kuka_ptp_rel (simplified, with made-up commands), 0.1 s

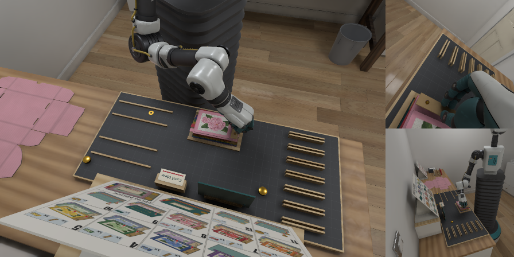R joints 1 18 115 32 -78 -16, 433 -252 81, 1 2 -100, 90 44 2, 7, tips 15 35 124, 23 55 124, 6 59 125, -10 42 58, -21 41 53. Torso joints 428. Base. Camera 648 -627 725, -40 35 -85, 69 73 -3

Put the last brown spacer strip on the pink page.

PTP_REL {A1 0.10, A2 -0.11, A3 -0.21, A4 -0.06, A5 0.06, A6 -0.13}
GRIP(0.0)
